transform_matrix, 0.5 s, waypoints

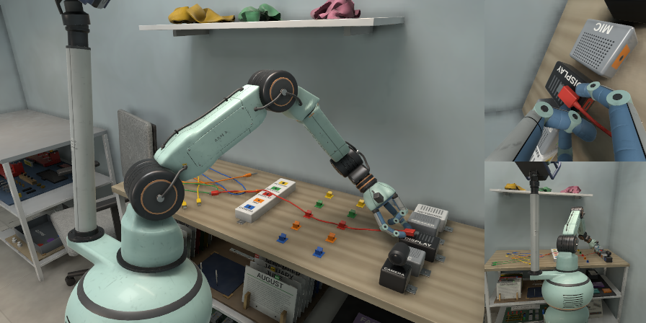R 460 -460 68, -8 -79 -60, 5 60 -80, 36, tips 0 28 102, 21 13 146, -21 12 147. Base. Camera -478 -604 622, 73 57 -37, 60 -80 -3
matrix: -0.996 0.045 -0.078 0.460 0.089 0.601 -0.794 -0.460 0.011 -0.798 -0.603 0.068; gripper: 0.036; thumb: 0.000 0.028 0.102; index: 0.021 0.013 0.146; middle: -0.021 0.012 0.147
base: 0.000 0.000 0.000

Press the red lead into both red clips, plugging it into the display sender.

matrix: -0.996 0.046 -0.080 0.460 0.091 0.602 -0.794 -0.460 0.012 -0.797 -0.603 0.066; gripper: 0.012; index: 0.009 0.007 0.147; middle: -0.008 0.005 0.146
